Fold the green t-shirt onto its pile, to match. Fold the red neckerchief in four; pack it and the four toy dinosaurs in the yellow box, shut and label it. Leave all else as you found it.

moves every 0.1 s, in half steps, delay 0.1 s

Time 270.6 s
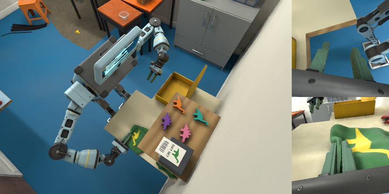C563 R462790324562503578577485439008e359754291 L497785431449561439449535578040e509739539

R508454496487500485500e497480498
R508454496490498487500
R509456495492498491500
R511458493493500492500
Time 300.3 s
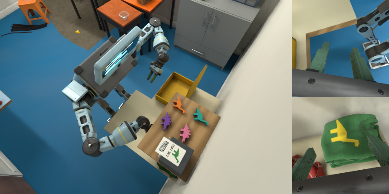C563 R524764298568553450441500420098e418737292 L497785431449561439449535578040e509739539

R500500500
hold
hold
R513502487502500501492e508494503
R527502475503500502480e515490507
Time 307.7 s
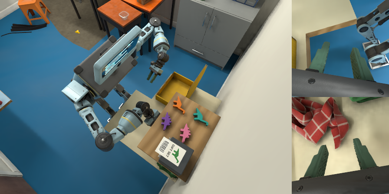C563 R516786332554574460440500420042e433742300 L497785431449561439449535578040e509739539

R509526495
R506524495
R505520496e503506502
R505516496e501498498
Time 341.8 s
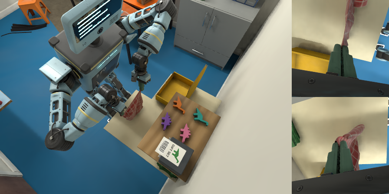C563 R455731338516598488417520552002e393693292 L486731379500595468422520559002e522646457

R500500500488434509500
R500500500485424509500
R500500500484418511500
R500500500484412511500
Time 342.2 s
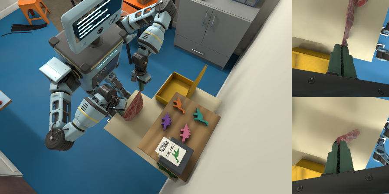C563 R456731338516598487401517503002e393693292 L486731379500595468422520559002e522646457

R500500500484410511500e496490499
R500500500484410511500
R500500500484410511500
R500500500484410511500
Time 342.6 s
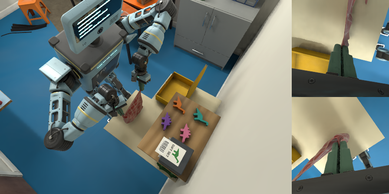C563 R455731338517598487427504432002e392691292 L486731379500595468422520559002e522646457

R500500500484410511500
R500500500484412511500
R500500500484416511500
R500500500487422510500
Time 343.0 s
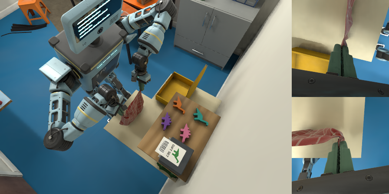C563 R455731338517598487476491403002e392691292 L486731379500595468422520559002e522646457

R500500500488430509500e497490500
R500500500489444507500
R500500500492460504500
R500500500496478502500
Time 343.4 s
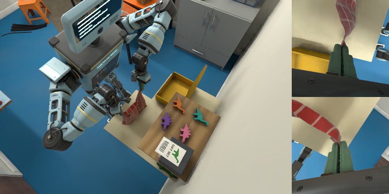C563 R455731338517598487527483405002e392690292 L486731379500595468422520559002e522646457

hold
hold
hold
hold
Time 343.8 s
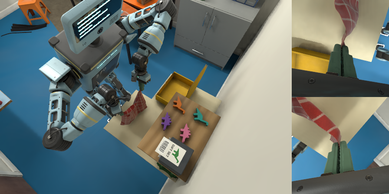C563 R455731338517598487530482406002e392690292 L486731379500595468422520559002e522646457

hold
hold
hold
hold
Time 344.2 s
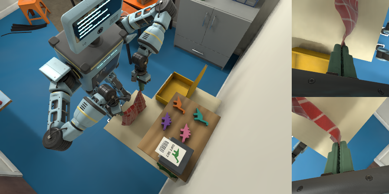C563 R455731338517598487530482406002e392690292 L486731379500595468422520559002e522646457

hold
hold
hold
hold
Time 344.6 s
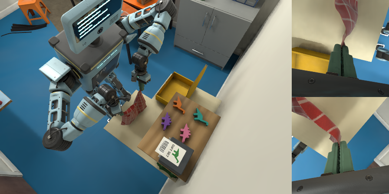C563 R455731338517598487530482406002e392690292 L486731379500595468422520559002e522646457

hold
hold
hold
hold
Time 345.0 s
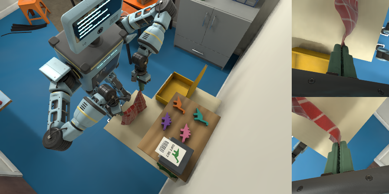C563 R455731338517598487530482406002e392690292 L486731379500595468422520559002e522646457

hold
hold
hold
R501514498499496502500 L503512502500500497500
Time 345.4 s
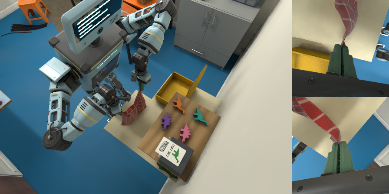C563 R455731338517598487530482406002e392690292 L486731379500595468422520559002e522646457

R501528496497492500500 L508528503498500496500
R506544492495490496500 L512544501498500493500
R513552487492488494500 L518552496498498493500
R519552482492492494500 L524552488497498490500
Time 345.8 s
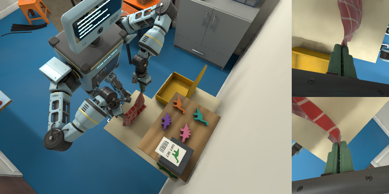C563 R457740336520597485536478409002e390695292 L488740379505594467422524558002e523650454

R527548478493498492500 L533548480496498489500
R536546473495500491500 L538546474496498489500e500522470
R540546471493500489500 L540546471496500489500
R540544471493500489500 L540542471496500489500
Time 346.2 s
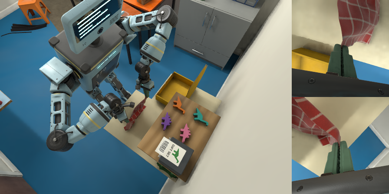C563 R464750331526595481536472411002e391701293 L496750374512593464424532557002e523655447

R539542472495500491500 L539542472496498489500
R539542472495500491500 L538542471497498488500
R539542472493500492500 L538544471497498488500
R538542471493500492500 L538542471497498490500
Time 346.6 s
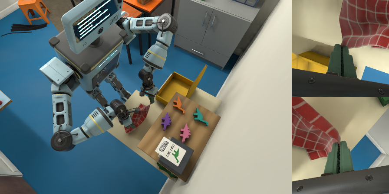C563 R474761324532592476534465413002e392706294 L506761367522590462427540555002e524663441

R538542471495500491500 L538542471497498490500
R540540471495500491500 L540540471496498489500
R540540471493500492500 L539538469496498489500
R540538471495500491500 L540538471497496490500
